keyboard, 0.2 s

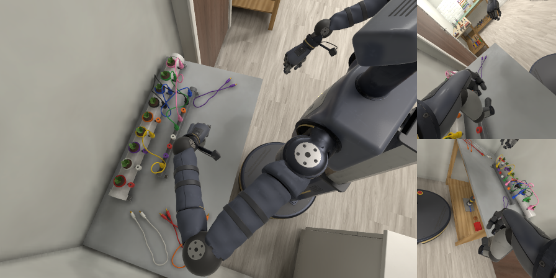R 352 966 680, 0 100 0, -88 0 -48, 12, tips 18 28 107, 18 66 108, 6 44 74, -10 41 66, -21 39 60. L -64 884 303, 0 100 0, -35 0 -94, 10, tips 18 -29 107, 18 -65 108, 6 -43 74, -10 -41 66, -21 -39 60. Base. Camera 1106, -5 94 33, 100 5 0

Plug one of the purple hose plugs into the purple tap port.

R> a1 s1 x1 L> s1 x1 B 0 0 6.7
